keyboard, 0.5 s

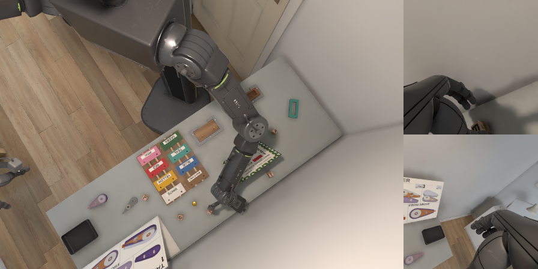R -462 598 -48, 0 100 0, -42 0 -91, 81, tips 13 -10 103, 18 89 104, 3 90 105, -11 90 102, -24 88 86. L 154 1091 -162, 0 100 0, -80 0 60, 40, tips 13 -13 104, 20 -66 105, 5 -66 105, -8 -34 55, -18 -33 50. Base. Camera 1162, 1 99 14, 100 -1 0

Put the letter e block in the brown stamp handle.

L> d12 f5 w9 x4 thumb 0 -3 0 index 0 3 0 middle 0 4 0
